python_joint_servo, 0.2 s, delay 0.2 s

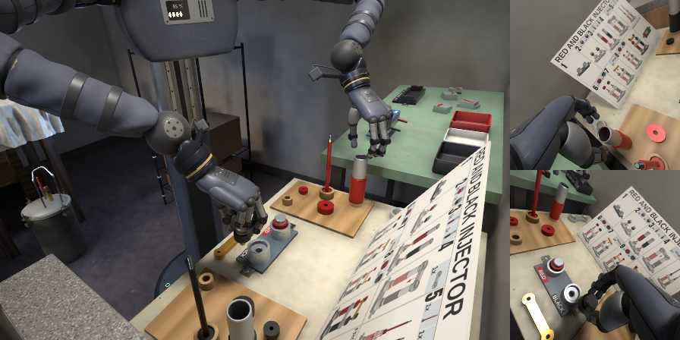R joints 76 36 -119 103 32 -28 54, 466 -70 111, -1 0 -100, 64 77 -1, 20, tips 15 30 124, 23 64 125, 6 66 125, -10 42 56, -22 42 51. L joints 67 72 -105 124 21 -49 78, 439 278 172, 0 0 -100, -100 9 0, 48, tips 15 -16 124, 24 -78 125, 6 -78 126, -10 -40 66, -22 -39 59. Torso joints 839. Base. Camera 883 -253 475, -78 41 -47, 49 87 -6
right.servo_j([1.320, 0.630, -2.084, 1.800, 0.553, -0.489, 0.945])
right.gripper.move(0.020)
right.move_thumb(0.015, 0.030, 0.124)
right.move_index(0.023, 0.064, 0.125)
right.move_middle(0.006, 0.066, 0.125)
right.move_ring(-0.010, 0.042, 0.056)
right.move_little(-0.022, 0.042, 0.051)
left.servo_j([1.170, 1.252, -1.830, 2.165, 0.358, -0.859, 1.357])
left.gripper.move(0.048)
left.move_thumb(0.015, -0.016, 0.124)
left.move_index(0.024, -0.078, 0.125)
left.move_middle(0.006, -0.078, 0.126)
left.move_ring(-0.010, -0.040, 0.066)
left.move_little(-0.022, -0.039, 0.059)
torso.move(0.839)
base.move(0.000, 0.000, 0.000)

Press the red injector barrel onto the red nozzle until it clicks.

right.servo_j([1.273, 0.549, -2.053, 1.759, 0.519, -0.532, 0.989])
right.gripper.move(0.006)
right.move_thumb(0.016, 0.042, 0.120)
right.move_index(0.023, 0.059, 0.124)
right.move_middle(0.006, 0.058, 0.123)
right.move_ring(-0.011, 0.042, 0.056)
right.move_little(-0.021, 0.041, 0.051)
left.servo_j([1.076, 1.185, -1.843, 2.074, 0.231, -0.818, 1.449])
left.move_middle(0.006, -0.079, 0.125)
left.move_ring(-0.010, -0.041, 0.066)
left.move_little(-0.021, -0.039, 0.059)
